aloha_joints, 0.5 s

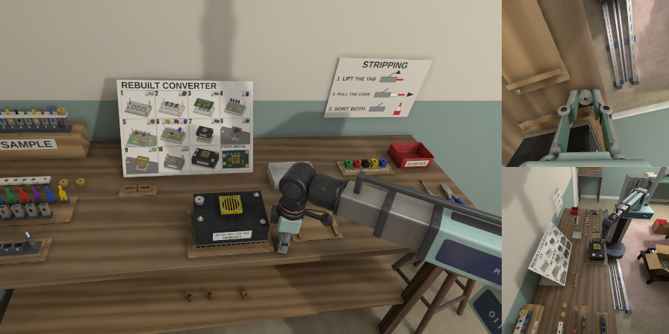R joints 39 84 65 65 0 -84 -25, 503 -373 20, 0 0 -100, 26 97 0, 23. Torso joints 660. Base. Camera 742 155 753, -18 -74 -64, -98 15 9
[0.689, 1.465, 0.065, 0.065, 0.001, -1.465, -0.428, 0.24, 0.660, 0.000, 0.000, 0.000]

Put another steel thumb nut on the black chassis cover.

[0.678, 1.623, 0.069, 0.069, 0.001, -1.621, -0.573, 0.00, 0.660, 0.000, 0.000, 0.000]
